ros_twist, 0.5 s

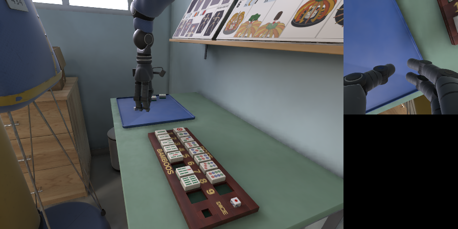R 491 54 873, 1 0 -100, -44 -90 0, 22, tips 0 -23 177, 15 21 178, -15 21 178. Camera 405 -655 1141, 25 88 -40, 96 -26 3

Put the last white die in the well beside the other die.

twist: {linear: {x: -0.057, y: 0.201, z: -0.022}, angular: {x: 0.00, y: 0.01, z: 0.10}}
gripper: {position: 0.022}
thumb: {thumb_x: 0.000, thumb_y: 0.000, thumb_z: 0.000}
index: {index_x: 0.000, index_y: 0.000, index_z: 0.000}
middle: {middle_x: 0.000, middle_y: 0.000, middle_z: 0.000}
